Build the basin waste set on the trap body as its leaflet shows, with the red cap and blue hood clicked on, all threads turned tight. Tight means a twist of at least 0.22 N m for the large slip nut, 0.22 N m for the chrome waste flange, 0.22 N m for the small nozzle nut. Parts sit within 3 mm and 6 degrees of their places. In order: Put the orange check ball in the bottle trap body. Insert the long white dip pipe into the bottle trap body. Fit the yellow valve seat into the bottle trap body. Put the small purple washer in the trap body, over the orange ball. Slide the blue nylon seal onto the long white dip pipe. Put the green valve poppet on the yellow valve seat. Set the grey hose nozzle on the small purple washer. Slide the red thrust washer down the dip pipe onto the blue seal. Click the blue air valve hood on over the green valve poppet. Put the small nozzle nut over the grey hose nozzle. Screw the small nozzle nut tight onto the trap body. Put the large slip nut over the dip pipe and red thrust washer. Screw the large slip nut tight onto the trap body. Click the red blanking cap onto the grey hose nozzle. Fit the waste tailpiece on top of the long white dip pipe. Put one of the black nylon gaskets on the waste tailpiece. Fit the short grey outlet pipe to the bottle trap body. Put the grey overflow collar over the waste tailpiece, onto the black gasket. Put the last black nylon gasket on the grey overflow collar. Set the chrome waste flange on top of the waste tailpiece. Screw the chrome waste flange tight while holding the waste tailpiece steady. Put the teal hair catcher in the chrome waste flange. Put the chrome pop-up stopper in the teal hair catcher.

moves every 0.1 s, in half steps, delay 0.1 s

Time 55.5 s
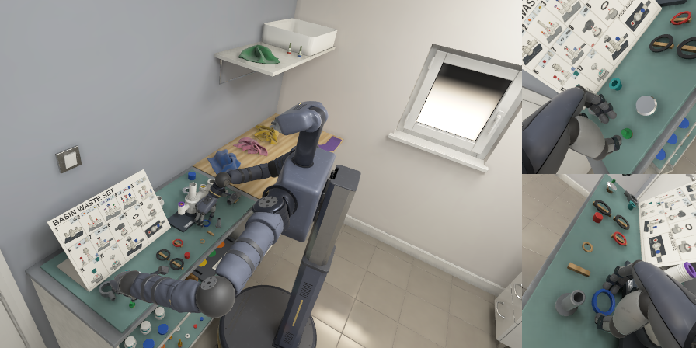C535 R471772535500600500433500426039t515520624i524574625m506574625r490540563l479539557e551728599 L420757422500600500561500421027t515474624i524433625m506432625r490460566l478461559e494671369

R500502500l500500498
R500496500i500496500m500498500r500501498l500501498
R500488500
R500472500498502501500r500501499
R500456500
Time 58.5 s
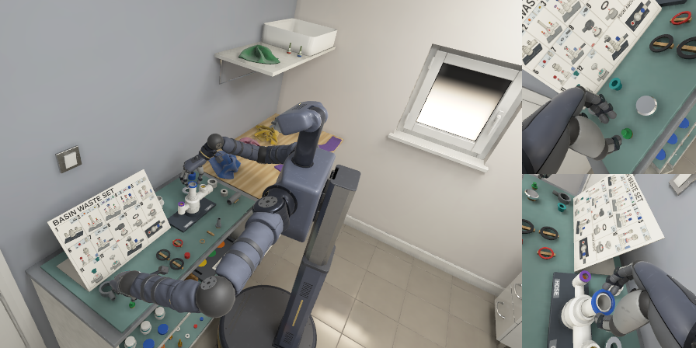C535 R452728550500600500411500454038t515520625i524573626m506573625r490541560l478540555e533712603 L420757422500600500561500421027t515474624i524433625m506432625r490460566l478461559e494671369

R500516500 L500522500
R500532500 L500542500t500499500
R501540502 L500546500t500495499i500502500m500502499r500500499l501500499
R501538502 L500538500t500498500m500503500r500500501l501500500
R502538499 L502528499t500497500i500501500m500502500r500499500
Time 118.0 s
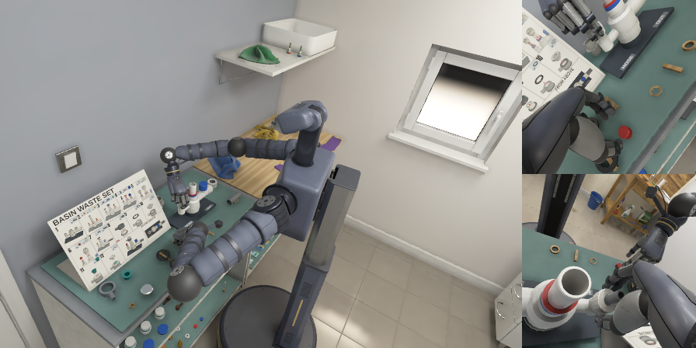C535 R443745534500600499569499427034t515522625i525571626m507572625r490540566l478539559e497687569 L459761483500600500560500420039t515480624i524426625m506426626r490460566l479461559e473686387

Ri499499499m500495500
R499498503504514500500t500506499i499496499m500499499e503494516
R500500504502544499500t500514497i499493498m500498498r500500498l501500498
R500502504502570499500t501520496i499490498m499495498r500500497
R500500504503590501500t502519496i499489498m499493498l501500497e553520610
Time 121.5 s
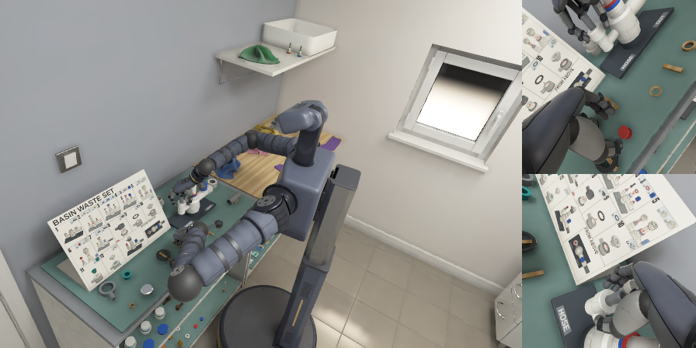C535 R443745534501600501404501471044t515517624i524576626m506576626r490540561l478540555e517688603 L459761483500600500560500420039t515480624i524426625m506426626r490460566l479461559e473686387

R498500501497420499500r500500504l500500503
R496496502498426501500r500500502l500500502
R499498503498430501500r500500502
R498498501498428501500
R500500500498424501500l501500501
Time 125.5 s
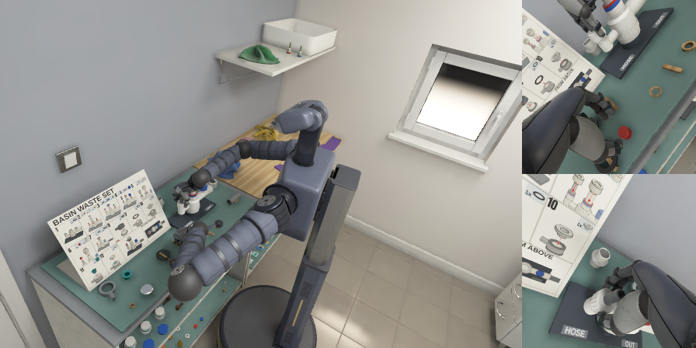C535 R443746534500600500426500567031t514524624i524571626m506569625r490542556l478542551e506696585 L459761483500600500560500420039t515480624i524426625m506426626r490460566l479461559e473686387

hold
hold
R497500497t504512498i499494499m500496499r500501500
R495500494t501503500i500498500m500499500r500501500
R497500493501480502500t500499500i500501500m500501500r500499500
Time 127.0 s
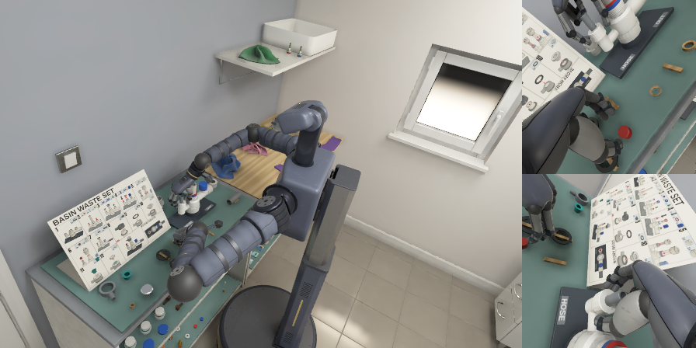C535 R443746534500600501425501433044t515517625i524576626m507576625r490540565l478540558e517683604 L459761483500600500560500420039t515480624i524426625m506426626r490460566l479461559e473686387

R498500501500430500500
R498500501500426500500l501500501e481540469
R498498501499422498500e477552455
R500500500499414498500
R500500500500406500500t500504500i500495500m500496500l500499501
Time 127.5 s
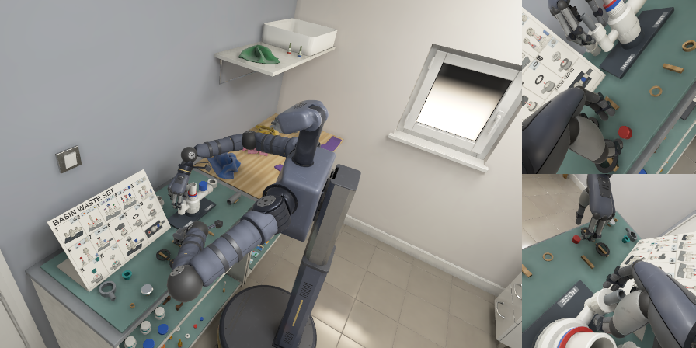C535 R442746534501600500479501402044t515517625i524576626m507576625r490540566l479540559e513690598 L459761483500600500560500420039t515480624i524426625m506426626r490460566l479461559e473686387

R499500498500400500500t500511500i500494500m500495500
R499500498500404500500t500505500i500494500m500495500
R499498498500434500500t500505500i500493500m500495500
Rt500503499i499497499m500499499
R501500502503512501500t500510498i499495499m500497499r500500498l501500498
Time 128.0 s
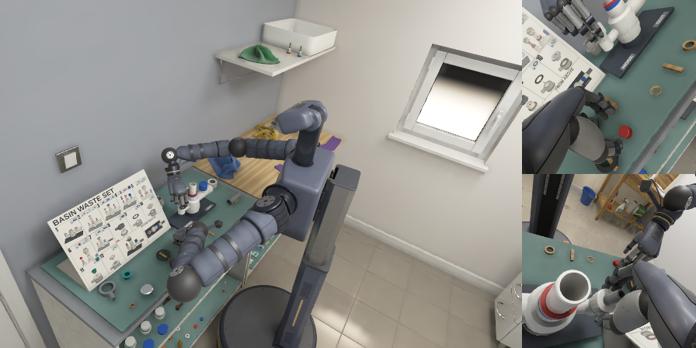C535 R442746533501600499551499414034t516521625i524570626m507570625r490540566l478539560e500689576 L458761483500600500560500420039t515480624i524426625m506426626r490460566l479461559e473686387

R500500504503540501500t500515496i499494498m500496498r500500497e522502547
R500500504503568501500l501501497
R501500502501590502500t502514497i499492498m499494498r500500497
R503500501500598500500t503515497i498490498m499493498r500500497l501500497e561506586
R503500501500598500500t503518496i498489498m499492498r500500497l500500498
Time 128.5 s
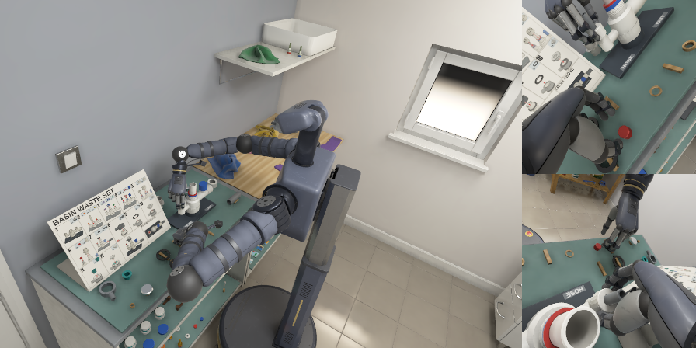C535 R442746534501600501489501401032t514524624i524571626m506570625r490540562l479540556e511691594 L459761483500600500560500420039t515480624i524426625m506426626r490460566l479461559e473686387

R502500499500590500500m500492498r500500497l500500498
R502500499499582503500r500500497l500500498
R502500499499572503500l500501498e525500526
R501498497499544503500r500501497l500501498
R501498497500516500500
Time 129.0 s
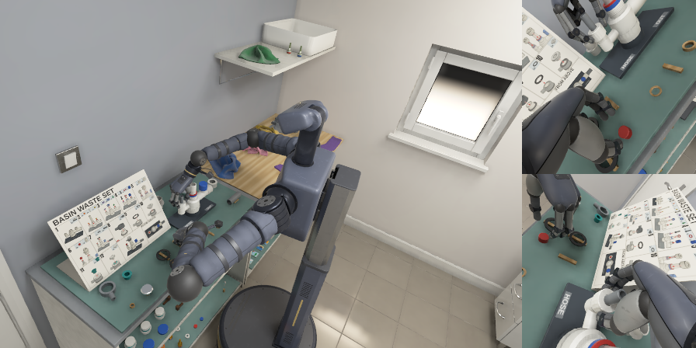C535 R443746534500600500429500430031t514523624i524570626m506570625r490540558l478540553e519690604 L459761483500600500560500420039t515480624i524426625m506426626r490460566l479461559e473686387

hold
Rt505518496r500501499l500501499
Rt505522494i498489497m500491497
R500500500500502500500t506531489i498484495m500487495r500502499
Rt506532489m500486495
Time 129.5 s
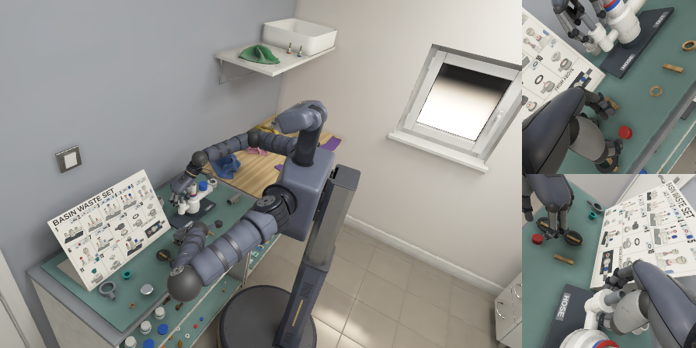C535 R443746534501600500428500431031t514523624i524570626m506569625r490542556l478542551e518690604 L459761483500600500560500420039t515480624i524426625m506426626r490460566l479461559e473686387

Rt506533489i498483495
R501498497m499486495
hold
hold
R501500497500522500500
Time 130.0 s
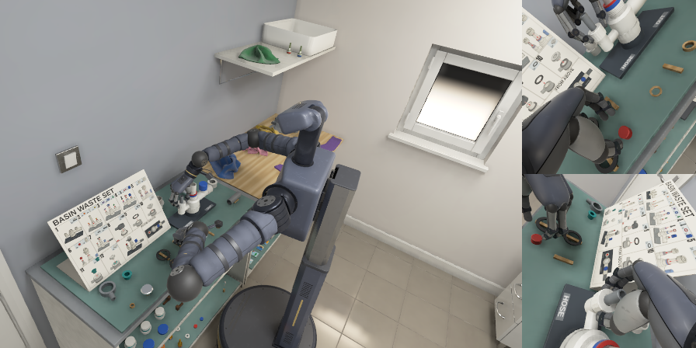C535 R443746534501600500427500431030t515524625i524570625m505569625r490543556l478542551e518690604 L459761483500600500560500420039t515480624i524426625m506426626r490460566l479461559e473686387

R501500497500544500500
R501500497501552502500
R501498497501552502500
R501498497500552500500
R501498497500552500500
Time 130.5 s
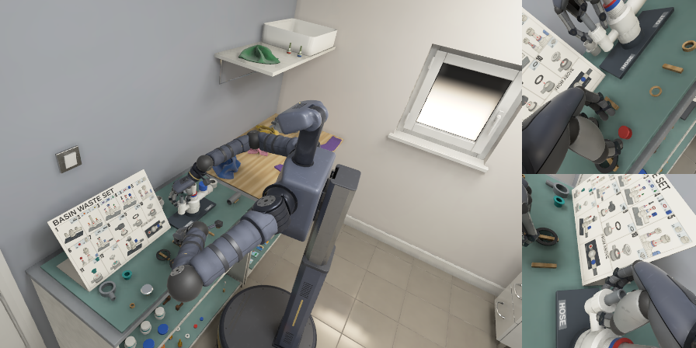C535 R443746534500600500405500469030t513524624i524569625m505569625r490543556l478542551e519693603 L459761483500600500560500420039t515480624i524426625m506426626r490460566l479461559e473686387

R501498497502552499500
R499500498502552499500
R499498498501552502500t511532489i497483495
R499498498501552502500
R499498498500552500500t515532488m500485494
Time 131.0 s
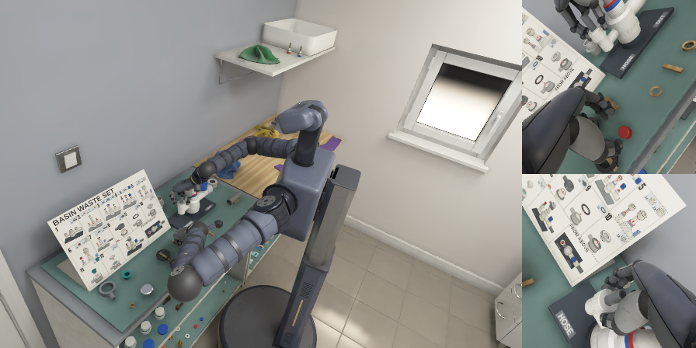C535 R443746534500600500401500516029t507525624i525569625m506569625r490543556l478542551e515698596 L459761483500600500560500420039t515480624i524426625m506426626r490460566l479461559e473686387

R499498498502552499500e474508461
R501498497502554499500t519532488i496483495
R500498496502550499500
R498498492500532500500t521531489m500488496
Ri496481494
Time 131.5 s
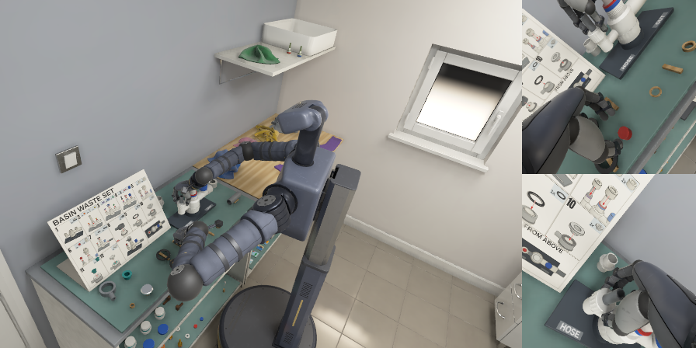C535 R443746535501600500416500554026t506527623i525569626m506566624r490543556l478542551e510701588 L459761483500600500560500420039t515480624i524426625m506426626r490460566l479461559e473686387

Rt522531488m500490496
hold
R495496485500502500500t522530488m499492497
R493496485501512502500
R493496485499520503500
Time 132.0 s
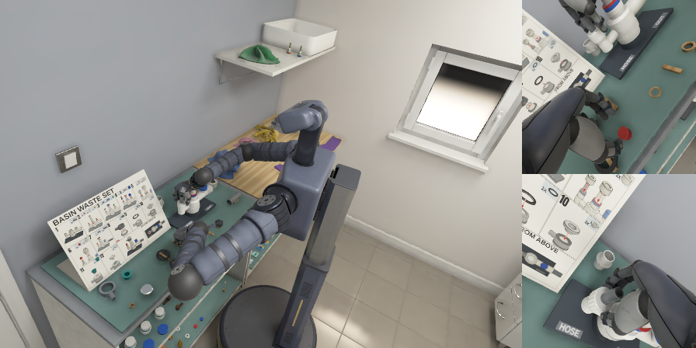C535 R444746535501600501419500558024t508527623i523570626m505563623r490543556l478542551e510701587 L459761483500600500560500420039t515480624i524426625m506426626r490460566l479461559e473686387

R493496485498516501500
hold
Rt520530489m500493498
hold
R498500496500500500500
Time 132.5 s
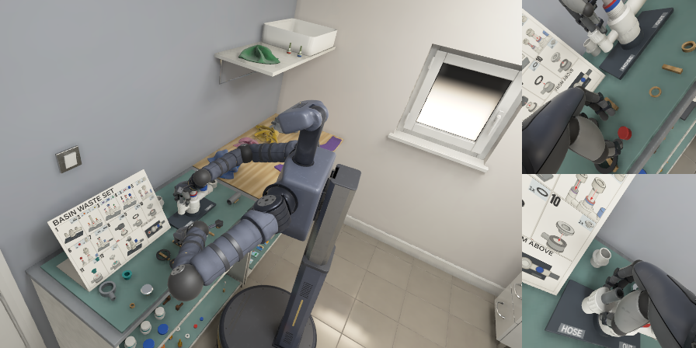C535 R444746535501600501422500563025t509527624i523570626m505564624r490543556l478542551e509701585 L459760483499600500560500420039t515480624i524426625m506426626r490460566l479461559e473686387

hold
hold
Rt518529489i497479494m501496498
R499500498500500500500
hold
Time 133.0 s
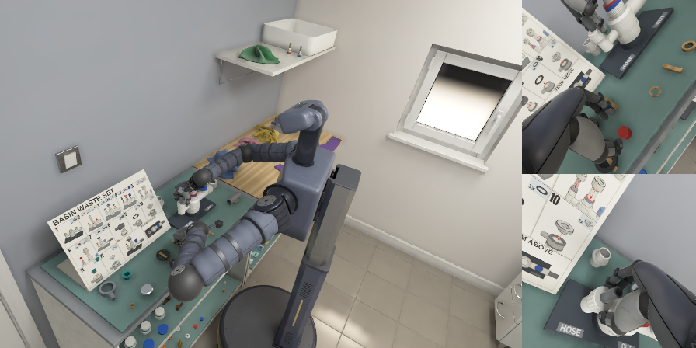C535 R444746536502600501422500562024t513527624i522570626m506561623r490543556l478542551e510701586 L459761483500600500561500420039t515480624i524426625m506426626r490460566l479461559e473686387

hold
R496500495
Rt513527490i499480494m500498499
R491500491t508513497i500490498m500499500
R488498483497506503500t500499500i500501500m500501500
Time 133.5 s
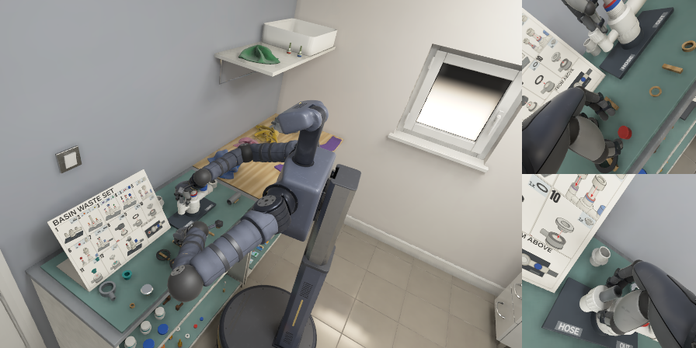C535 R444746536502600502422501562023t513527624i522570626m506561623r490543556l478542551e509701586 L459761483500600500560500420039t515480624i524426625m506426626r490460566l479461559e473686387

R487496482495506504500t501499500i500502500m500502500
R490498483497504503500t502498500i500503500m500503500
R492498486499502503500t503498500i500503500m501503500
Rt504493500i500508500m501507500r500499502l500499501
R499486494498502501500t504493500i501504500m501508501r500499504l501497503
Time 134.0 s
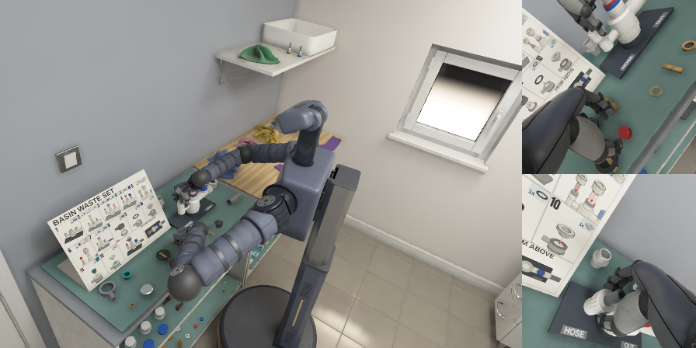C535 R443746534500600500424500565038t513520624i522576626m506571624r490543556l478541551e508702584 L459761483500600500560500420039t515480624i524426625m506426626r490460566l479461559e473686387

R502464499500502500500t503498500i501498500m501505501r500497505l501498505
R501440502t501494500i501503500m500510501r500498506l500499503
R499424503t500489500i501511499m500514500r499500504l500500502e484454507
R507424515500498500500m500511500r499501503l500500502e490438527
R516434539500494500500r500500502e508446547
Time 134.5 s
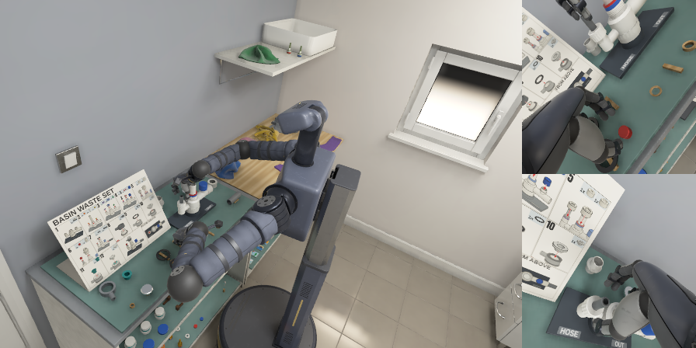C535 R443730535500600500424500565064t515508624i524586625m506587625r490541564l478539556e506692586 L459761483500600500561500420039t515480624i524426625m506426626r490460566l479461559e473686386

R528454571500492500500i500502500r500500502l500500502e536468569
R539474599499490498500e562484588
R546494615499486498500r500500501l500500502e587494599
R547510622500484500500e604498598
R547522622500484500500l501500501
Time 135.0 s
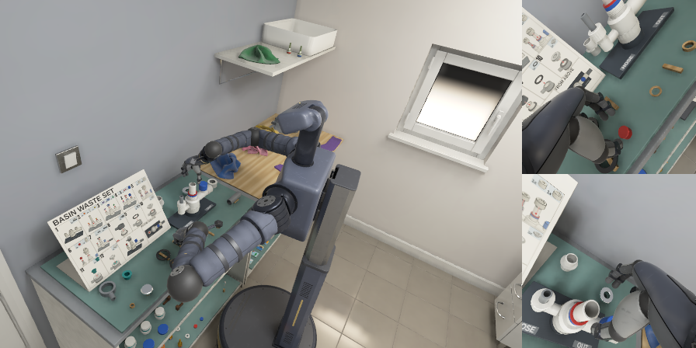C535 R453725561500600500417500556068t515505624i524588625m506588625r490541566l478539559e524688610 L459761483500600500560500420039t515480624i524426625m506426626r490460566l479461559e473686387

R546532620500482500500
R545542618500482500500
R542550617500484500500
R541560613500486500500
R536568609500488500500
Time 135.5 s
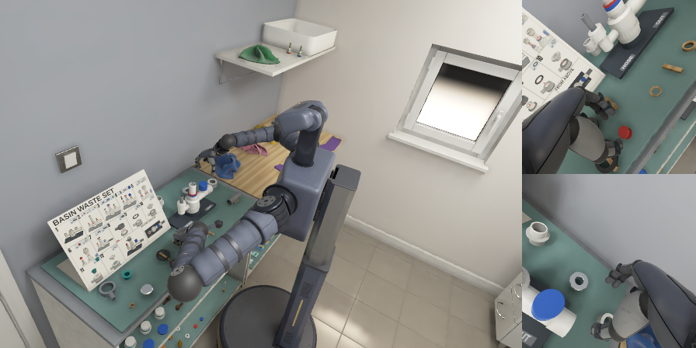C535 R464735590500600500410500544068t515505624i524588625m506588625r490540566l479539559e551688623 L459761483500600500560500420039t515480624i524426625m506426626r490460566l479461559e473686386

R532574593500490500500
R525578574
R515572548
R508562523
R503540507
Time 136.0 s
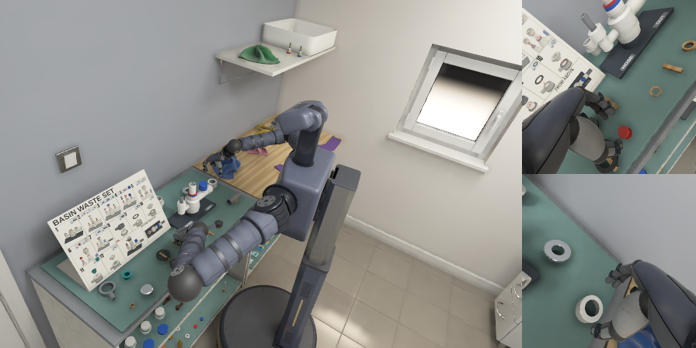C535 R471756611501600500408501539068t515505624i524588625m506588625r490540566l479539559e568691626 L459761483500600500560500420039t515480624i524426625m506426626r490460566l479461559e473686386

R500516500
R500502500
hold
hold
R500514500
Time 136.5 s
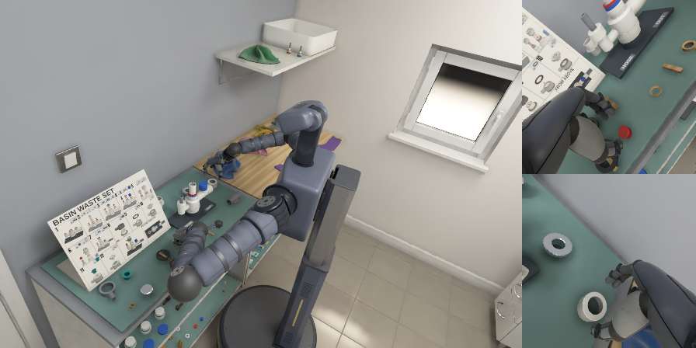C535 R471758611500600500408500539068t515505624i524588625m506588625r490540566l479539559e568692626 L459761483500600500560500420039t515480624i524426625m506426626r490460566l479461559e473686387

R502534499t500501500i500499500m500499500
R501544497
R499542498e491512495
R500532500t500504500i500498500m500498500
R500520500t500509500i500495500m500496499r500500498l500500499
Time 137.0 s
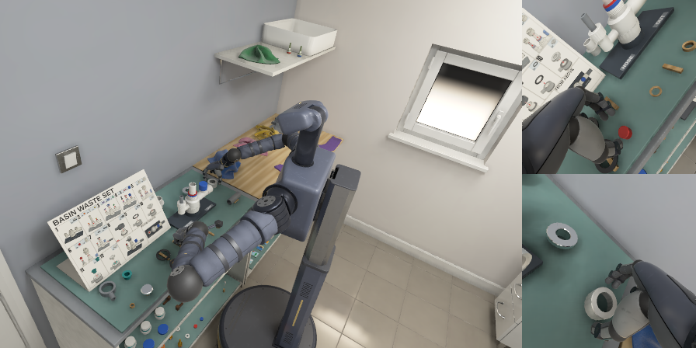C535 R471768611500600500408500539066t515506624i524587625m506587625r490540566l479539559e567695625 L459761483500600500560500420039t515480624i524426625m506426626r490460566l479461559e473686387

R502510499i500491500m500492500r500499500l500500501
R500502500500498500500t500512500i500488500m500488500
Rt500510500i500489500m500488500r500500501l500500501
Rt500503500i500499500m500500499l500500499
R500500500500502500500t501510499i499498500m500499499r500501498l500500498
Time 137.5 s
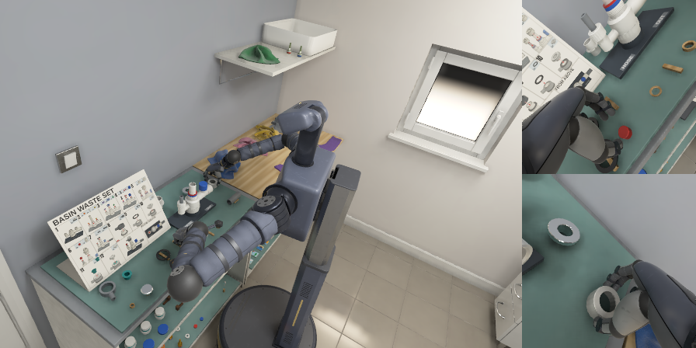C535 R471769611501600500407500538048t515514625i524577626m507577626r490540566l479539560e567695624 L459761483500600500560500420039t515480624i524426625m506426626r490460566l479461559e473686387

Rt501518497i499496499m500496498r500500497l501500497
Ri499493499r500500497
Rt501518497i499489499m500490499r500500497l501501497
Rt501517497m499490498r500500497
R500494500r500500497l500500498
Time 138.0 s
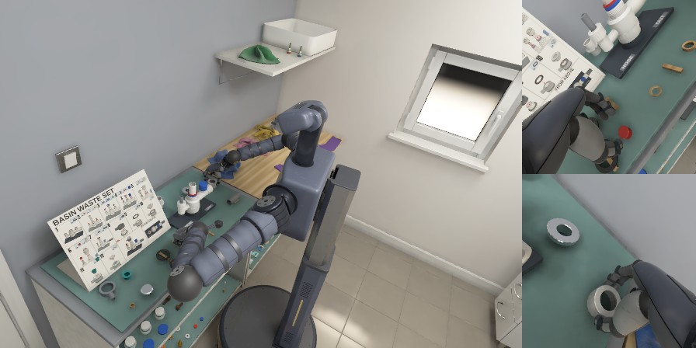C535 R471769611500600500408500539046t515517624i523578626m506579625r490540562l479540556e567696624 L459761483500600500560500420039t515480624i524426625m506426626r490460566l479461559e473686387

R500484500r500500497l500500498
R499468498500496500500
R500456496500490500500r500501497l500501498
R498442490500476500500
R490428478500458500500
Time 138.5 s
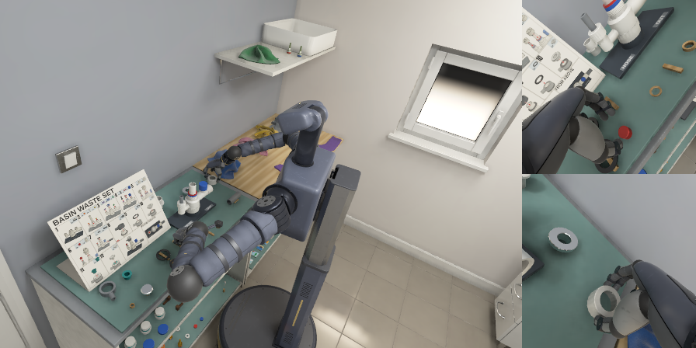C535 R470760609500600500405500530046t515517624i523578626m506578625r490541558l479540553e568691626 L459761483500600500560500420039t515480624i524426625m506426626r490460566l479461559e473686387

R484424465500444500500r499501499l500501498
R481426454500434500500
R479432450500428500500
R479438448498426501500r500501499
R480444447497426499500
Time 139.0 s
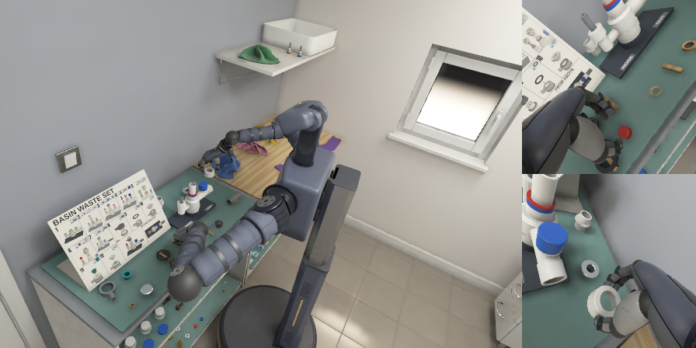C535 R465741598500600501405500470046t515517624i523578626m506578625r490542556l478541551e564684627 L459761483500600500560500420039t515480624i524426625m506426626r490460566l479461559e473686387

R482450447499426498500e447488494
R481452445500426500500
R481454443500426500500
R480458441500426500500
R480460441500426500500
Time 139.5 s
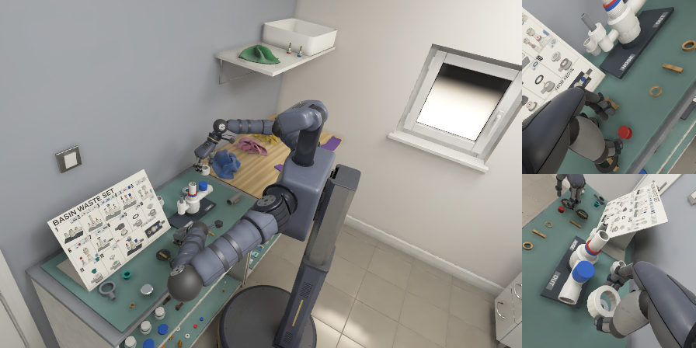C535 R460728582500600501447501415046t515517624i523578626m506578625r490542556l478541551e547682623 L459761483500600500560500420039t515480624i524426625m506426626r490460566l479461559e473686387

R481460438500426500500
R481462434500426500500e408486456
R480466428500428500500e406480448
R480468423500430500500
R481478421502436499500
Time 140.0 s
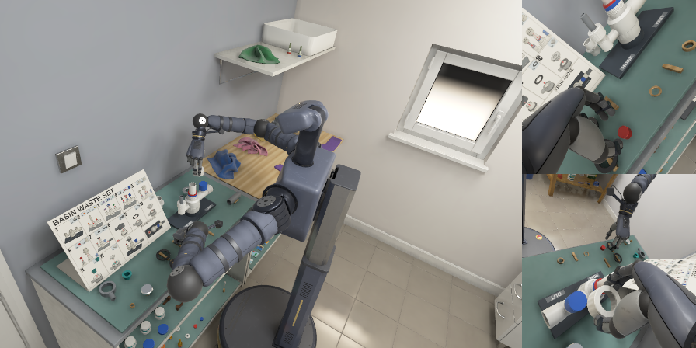C535 R455718564499600500513500401046t515517624i523578626m506578625r490542556l478541551e522679610 L459761483500600500560500420039t515480624i524426625m506426626r490460566l479461559e473686387

R482490422502444499500
R486506440500458500500
R493524466500474500500
R498526486500488500500
R501514497
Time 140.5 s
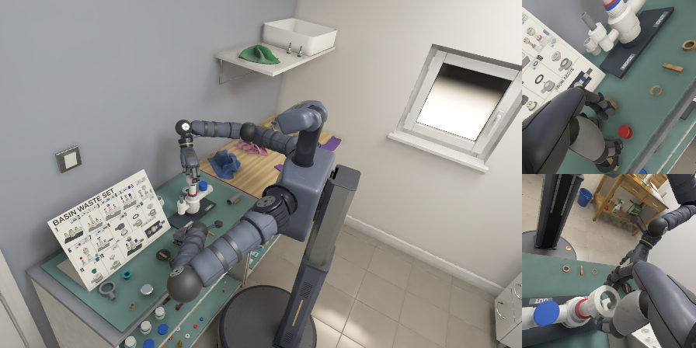C535 R452720550500600500546500411046t515517624i523578626m506578625r490542556l478541551e510680597 L459761483500600500560500420039t515480624i524426625m506426626r490460566l479461559e473686387

R501502502500500500500
hold
hold
R500502500
R501508502
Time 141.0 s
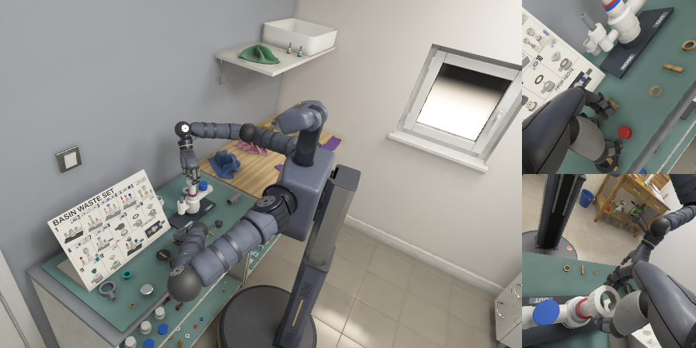C535 R452721550500600500546500411046t515517624i523578626m506578625r490542556l478541551e510680597 L459761483500600500560500420039t515480624i524426625m506426626r490460566l479461559e473686387

R503514501
R502516499
R500524500
R500536500e502510499
R500536500
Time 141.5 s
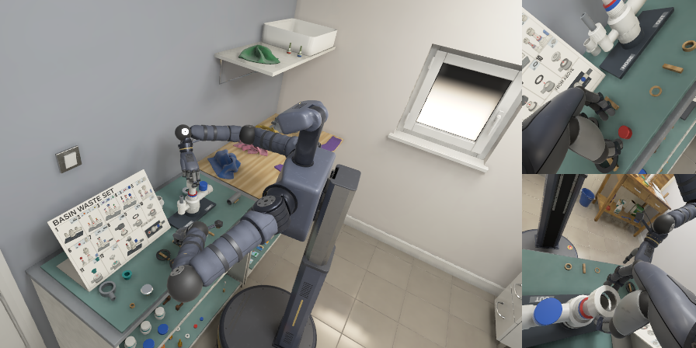C535 R452726550500600500546500411046t515517624i523578626m506578625r490542556l478541551e510682597 L459761483500600500560500420039t515480624i524426625m506426626r490460566l479461559e473686387

R500524500
R500512500
hold
hold
R500502500
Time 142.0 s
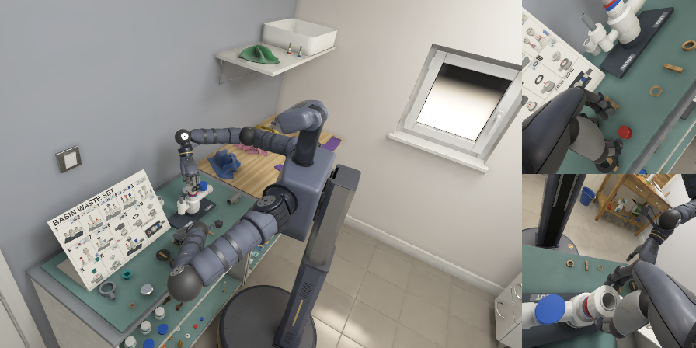C535 R452731550500600500546500411046t515517624i523578626m506578625r490542556l478541551e511684597 L459761483500600500560500420039t515480624i524426625m506426626r490460566l479461559e473686387

R500514500t500517497i499490498m501492499r500501500
R502528499
R502534499
R500532500
R500524500
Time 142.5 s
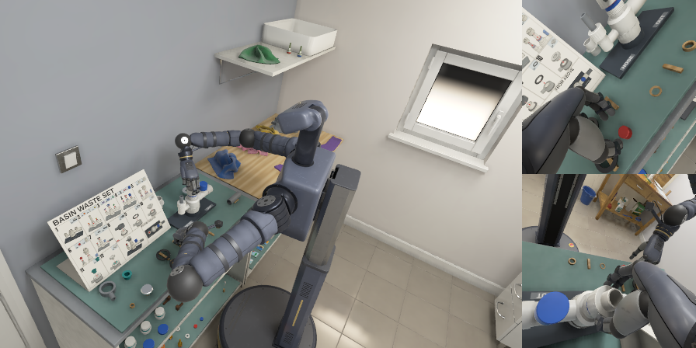C535 R452737550500600500546500411046t514517624i523578625m507579626r490543556l478541551e511688596 L459761483500600500560500420039t515480624i524426625m506426626r490460566l479461559e473686387

R500514500500504500500
R500506500500522500500
R499502498500546500500
R499502498500572500500t502518497m499491498e550506552
R499502498501592502500
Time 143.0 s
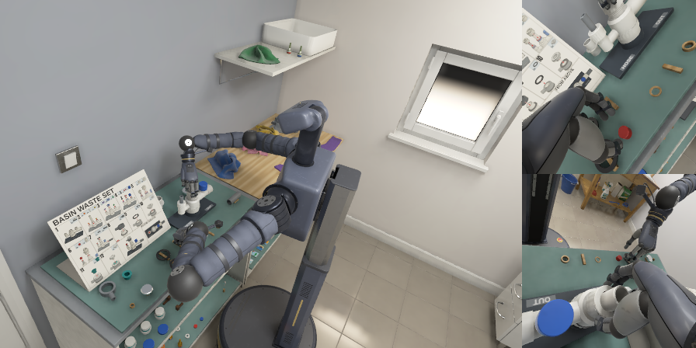C535 R453739550500600501515501401046t515516624i524577625m507578625r490543556l478541551e517690603 L459761483500600500560500420039t515480624i524426625m506426626r490460566l479461559e473686387

R499502498501598502500
R499502498498598501500
R497502499498592501500e549484539
R497502499498586501500e533490524
R497502497500582500500
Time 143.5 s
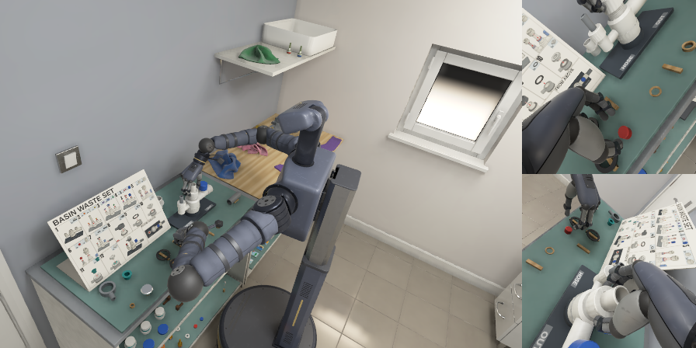C535 R453739550500600501434501425046t515516625i523577625m506577625r490543556l478541551e531688614 L459760483500600500560500420039t515480624i524426625m506426626r490460566l479461559e473686387

R497502497500582500500
R497502497500584500500
R497502499500590500500
R496502500500598500500
R496502500502602499500
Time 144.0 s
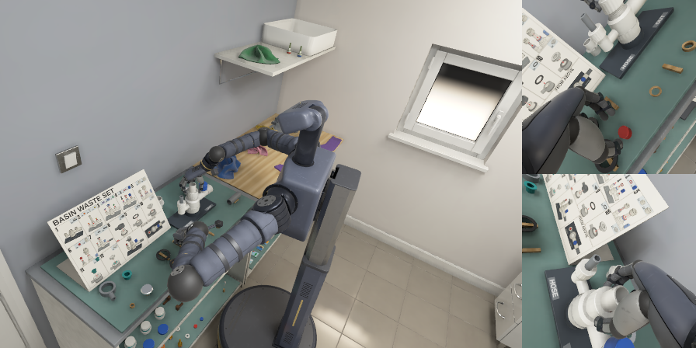C535 R452739549501600499400501498046t514516624i523576625m506577625r490543556l478541551e530693612 L459761483500600500560500420039t515480624i524426625m506426626r490460566l479461559e473686387

R496502500502604499500
R494502501502604499500
R494502501502600499500
R496500502502566499500t505520497i499493499m500494499
R498500501
